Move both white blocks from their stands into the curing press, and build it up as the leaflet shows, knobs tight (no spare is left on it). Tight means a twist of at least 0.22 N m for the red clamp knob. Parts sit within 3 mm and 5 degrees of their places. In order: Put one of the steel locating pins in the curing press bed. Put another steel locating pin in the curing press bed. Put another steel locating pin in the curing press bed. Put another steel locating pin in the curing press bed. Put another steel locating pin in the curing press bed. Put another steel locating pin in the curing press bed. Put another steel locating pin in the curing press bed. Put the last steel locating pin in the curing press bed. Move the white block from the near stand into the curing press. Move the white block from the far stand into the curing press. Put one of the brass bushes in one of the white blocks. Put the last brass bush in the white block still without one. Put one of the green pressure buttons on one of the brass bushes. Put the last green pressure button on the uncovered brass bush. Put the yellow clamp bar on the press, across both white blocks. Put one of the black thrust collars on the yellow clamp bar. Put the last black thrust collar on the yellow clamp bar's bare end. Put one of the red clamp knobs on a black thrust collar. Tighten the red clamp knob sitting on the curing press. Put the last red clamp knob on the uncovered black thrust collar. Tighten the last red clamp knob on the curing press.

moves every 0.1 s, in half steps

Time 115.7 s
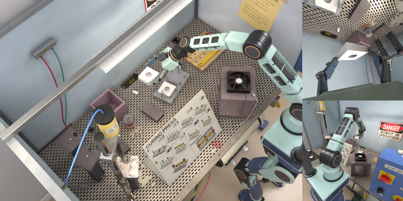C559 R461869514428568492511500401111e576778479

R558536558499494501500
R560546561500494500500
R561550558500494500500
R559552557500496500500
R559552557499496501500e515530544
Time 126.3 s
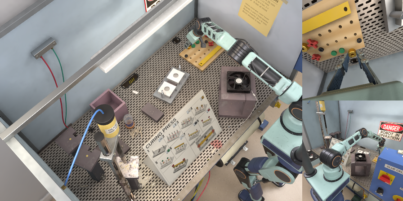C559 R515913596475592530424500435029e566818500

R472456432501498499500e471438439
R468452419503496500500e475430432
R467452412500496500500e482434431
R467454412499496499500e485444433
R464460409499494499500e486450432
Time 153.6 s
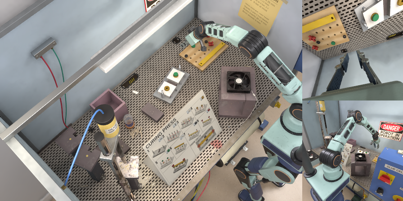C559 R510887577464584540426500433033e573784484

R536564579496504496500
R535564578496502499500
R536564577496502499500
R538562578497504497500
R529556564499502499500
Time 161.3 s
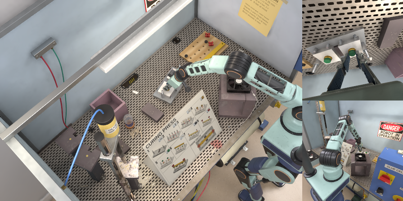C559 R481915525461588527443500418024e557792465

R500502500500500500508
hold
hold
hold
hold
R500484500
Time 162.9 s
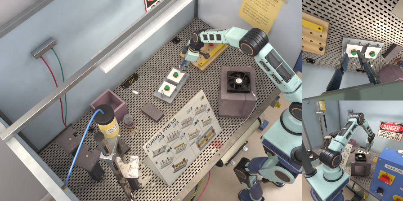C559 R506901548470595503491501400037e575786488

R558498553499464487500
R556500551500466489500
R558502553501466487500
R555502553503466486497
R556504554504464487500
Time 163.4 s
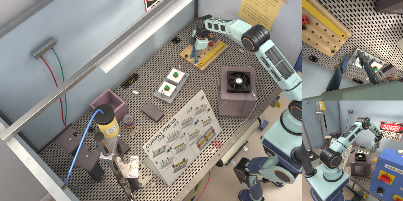C559 R522901562482598496525500403034e579793500

R558506555504466490500
R559508557506466489500
R561512555506464489500
R561514558506464489500
R565518563507466490500
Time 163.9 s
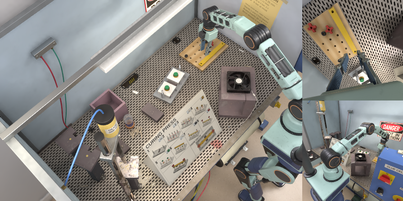C559 R539904578494600496556500417034e584802509

R565526560507468490500
R555536550509472492500
R541542541507480493500
R521540521504490496500
R507536507
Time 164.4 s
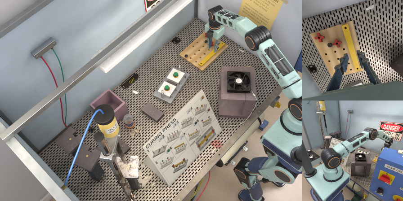C559 R550914588500600500571500430034e587812515

R500520500
hold
hold
R499500499
hold
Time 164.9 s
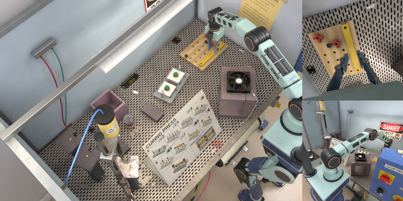C559 R550916588500600500571500430034e587813515

hold
hold
R500510500
R500522503
R500534503
R499540501
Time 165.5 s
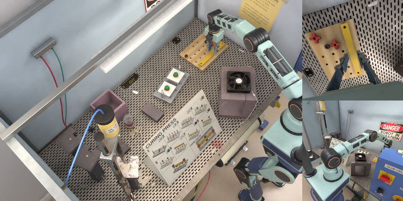C559 R550921588501600500571500430034e587816516

R499534501
R500526500
R500512500
hold
hold
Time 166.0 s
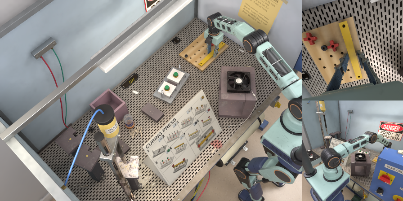C559 R550926588501600500571500430034e586820517

R500500500500498500466
hold
hold
hold
hold
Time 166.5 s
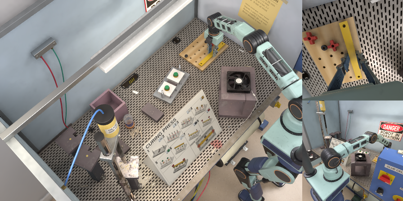C559 R550926588501600500572500430025e586820517

hold
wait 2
R500490500
R500480500
R500466500
R500460500
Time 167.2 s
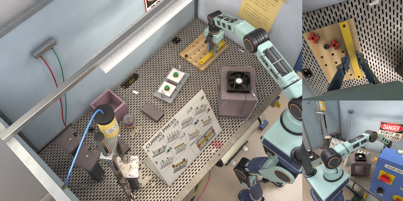C559 R550921589500600501572500430025e587817516

R500462500e497478492
R500470500
R500484500
R500494500
hold
hold
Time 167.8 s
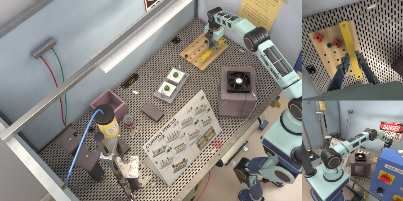C559 R550916588501600500572500430025e586814515

R486496489
R469492474500498500500
R448484456500496500500
R431474442500494500500
R423468433500492500500
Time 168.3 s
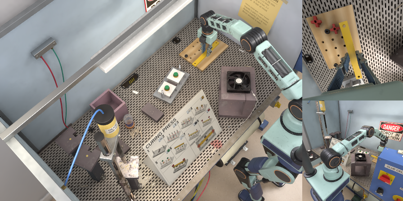C559 R537912578500600501574500433025e581809510

R418464432500490500500
R420462433500490500500
R418462432500490500500
R421462432500490500500
R421464432499490499500
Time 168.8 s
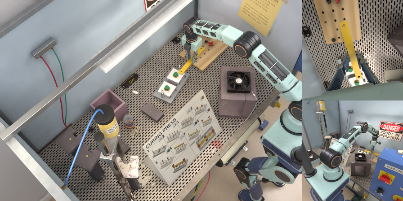C559 R515902559500600501580500440025e572803499

R420466430500490500500
R418470432499490501500
R417474430499492501500
R421484432500492500500
R430500440500494500500
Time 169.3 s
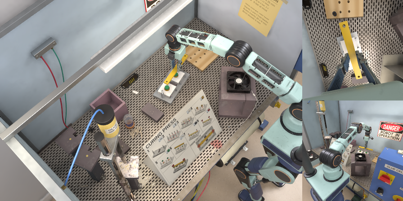C559 R492895540501600501585500447025e562806490

R448516456500496500500
R472530477
R493530493
R500518500
hold
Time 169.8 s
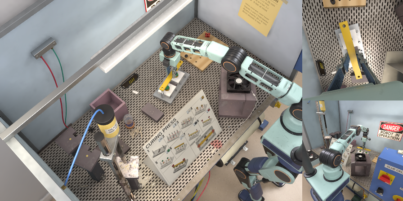C559 R487901536501600501585500448025e558813487

R500500500
hold
hold
R500498500
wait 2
R497506500499498501500
R496514501
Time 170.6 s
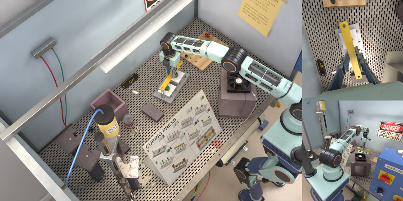C559 R487902536500600501585500448025e558814488

R497518500
R500516500
R500512500
R500508500
R500504500
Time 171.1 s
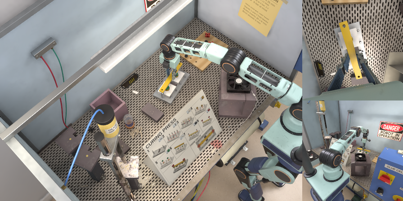C559 R486906536500600500586500449025e557816488

hold
hold
R500508500
R500516500
R500522500
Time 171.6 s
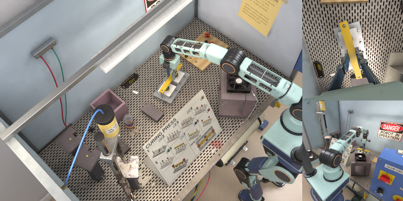C559 R486908536500600500586500449025e557817488

R500522500
R500520500
R500518500
R500510500
hold
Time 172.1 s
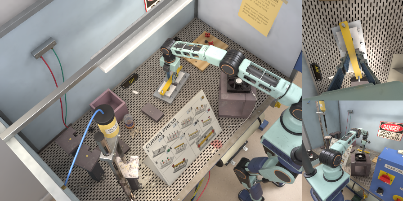C559 R486913536500600500586500449025e557820489

hold
R501502501500500500515
R501502501500500500509
hold
hold
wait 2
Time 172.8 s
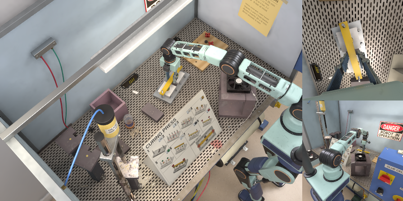C559 R487913536500600500586500449034e557820489

R499484499500502500500
R500466500500504500500
R504454504499514501500e504474496
R513452510494526503500e508468500
R520456517493532504500e517464506
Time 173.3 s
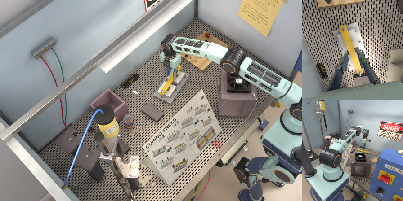C559 R488905537499600499580500440034e558814488

R527464524496536504500e521462513
R531474531496536504500
R531480534494536506503
R531488540494538506503
R528494540494536506493
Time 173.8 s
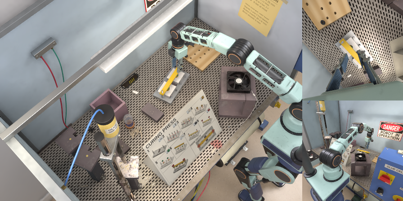C559 R496898546492600496554501416037e565806493

R527500538497536506500
R524502541497538506492
R521502541497538506500
R518506544499538507500
R517506543499536507500
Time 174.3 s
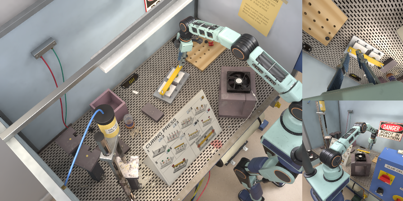C559 R502898556486599496524500403027e569804497

R515506544499536507500
R515510547499538507500
R511512545501536507503
R512512547501536507500
R512514547501538507500
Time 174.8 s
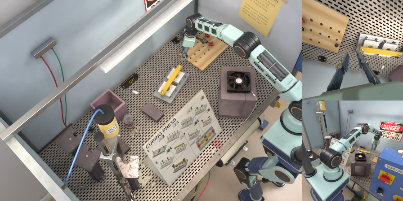C559 R506901569478598503486500401030e572806501

R511516548503538509496
R510518550503538508500
R514520551503536506500
R514524551503536506500
R511532542504530504500
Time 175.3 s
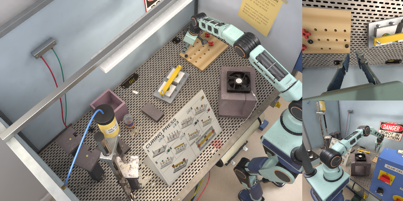C559 R510906583475596513452500412026e573811505

R508538531504522504500
R506540517503512503500
R503534506
R500520500
hold
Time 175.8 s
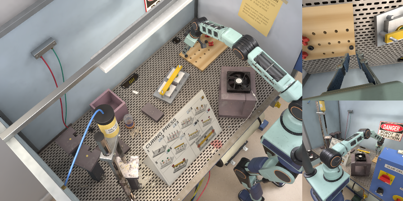C559 R511915588475595518443500418026e573817506

hold
hold
hold
R501510499
R503524500
R503536500
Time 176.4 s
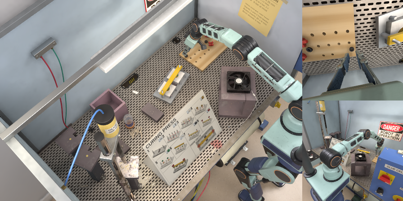C559 R511919587475595518443500418026e573818507

R500538500
R500532500
R499524501
R499512501
hold
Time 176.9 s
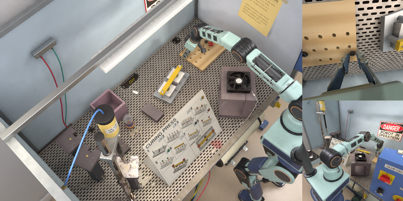C559 R511925588475595518443500418026e572823508

hold
R500500500500500500474
hold
hold
hold
